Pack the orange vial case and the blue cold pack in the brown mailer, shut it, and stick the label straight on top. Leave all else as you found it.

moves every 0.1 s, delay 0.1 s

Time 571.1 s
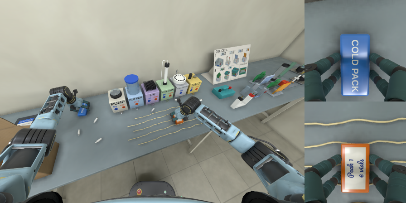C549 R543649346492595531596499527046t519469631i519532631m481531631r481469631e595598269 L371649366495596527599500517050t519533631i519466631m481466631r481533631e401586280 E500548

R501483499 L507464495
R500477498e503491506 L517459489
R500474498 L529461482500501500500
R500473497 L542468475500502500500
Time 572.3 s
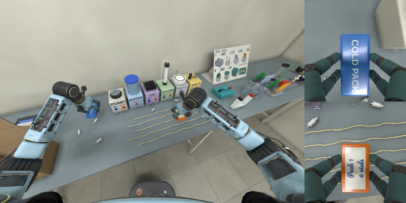C549 R541628340495594532598499520046t519469631i519532631m481531631r481469631e598594271 L411624344497595530600500510050t519533631i519466631m481466631r481533631e394599258 E500548

R496480482500507501500 L560482467501503499500e505505501
R496480481500507500500 L560482467501503500500e498495506
R496480481500506500500 L560483466501503500500e492486511
R496480481500506500500 L560483466500504499500e493481518
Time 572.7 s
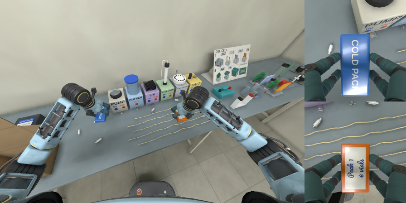C549 R539621334497594533599499511046t519469631i519532631m481531631r481469631e598594271 L431618334498595531600501506050t519533631i519466631m481466631r481533631e394598259 E500548

R496480482500506500500 L559483466500504499500e501486523
R496480482500507500500 L558483467500504499500e509491527
R496481483500506500500 L556484469500503499500e517496529
R497483485500506500500 L547486474500503499500e520499526
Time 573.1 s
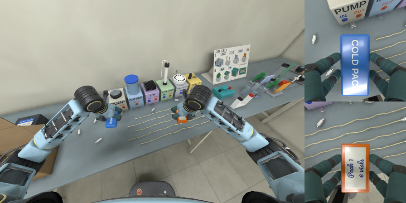C549 R538614328499594533600499504046t519469631i519532631m481531631r481469631e597594272 L450613323499595532600501502050t519533631i519466631m481466631r481533631e396595267 E500548

R497487488500504500500 L536489479e517499522
R498492492 L522493487e510498514
hold
hold
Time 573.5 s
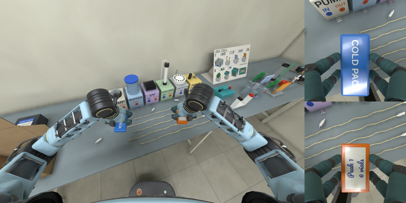C549 R537610325501594534600500500046t519469631i519532631m481531631r481469631e595594273 L462610316500595532600500500050t519533631i519466631m481466631r481533631e400594273 E500548

hold
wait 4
L500500499
hold
hold
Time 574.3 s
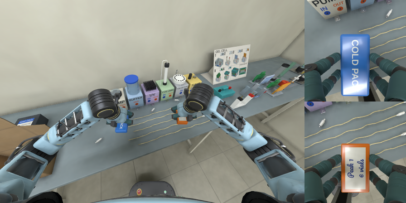C549 R537610324501594533600500500046t519469631i519532631m481531631r481469631e596594273 L462610316500595532600500500050t519533631i519466631m481466631r481533631e400594272 E500548

hold
hold
B499504502
B496511504
B493519507
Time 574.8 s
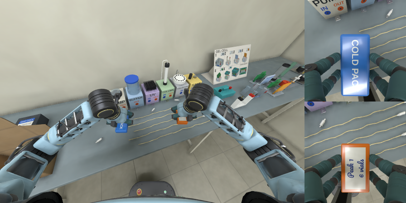C549 R536611324500594533600500500046t519469631i519532631m481531631r481469631e594594272 L461610316500595532600500500050t519533631i519466631m481466631r481533631e398594272 E500548

R496498497 B489526510
B487533513
B484540515
B482546518
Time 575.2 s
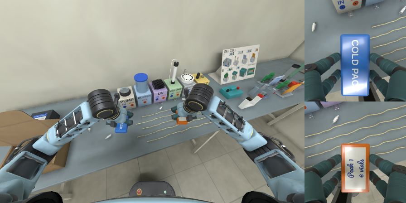C549 R537610324500594533600500500046t519469631i519532631m481531631r481469631e595594273 L462610316500595532600500500050t519533631i519466631m481466631r481533631e399594272 E500548

B479551520
B477556522
L498499498 B476560523
B475563524
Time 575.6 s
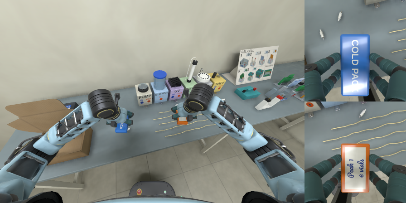C549 R537610324500594533600500500046t519469631i519532631m481531631r481469631e595594273 L462610316500595532600500500050t519533631i519466631m481466631r481533631e399594272 E500548

B473565525
B472567526
B473568527
B473567526
